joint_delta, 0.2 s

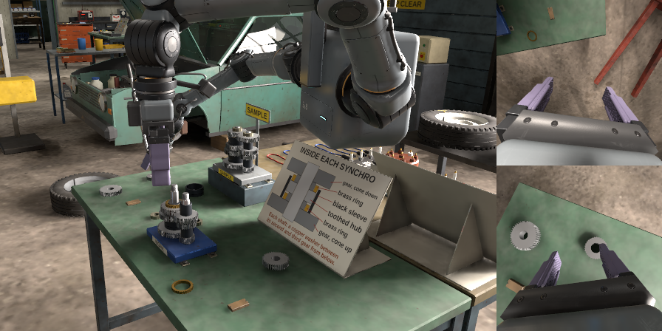R joints 65 76 -99 68 -30 -9 -61, 493 -714 85, 42 -30 -85, -58 -81 0, 74. L joints 144 40 -139 95 -78 38 131, 500 343 446, 0 0 -100, 0 100 0, 94. Torso joints 552. Base. Camera 529 1131 732, -22 -92 -34, -97 22 1

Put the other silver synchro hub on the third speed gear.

R482466501405502549501500 L500500500500500500500500 B500500500
